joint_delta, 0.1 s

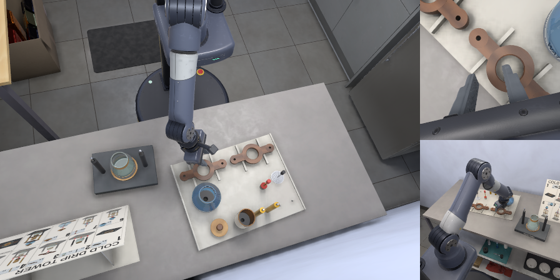R joints 18 54 81 34 46 74, 568 -73 74, 18 36 -92, 90 -44 1, 37. Torso joints 545. Base. Camera 878 -243 1103, -33 19 -92, 28 95 9

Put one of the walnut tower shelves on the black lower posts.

R499508501506491494500 B500500500
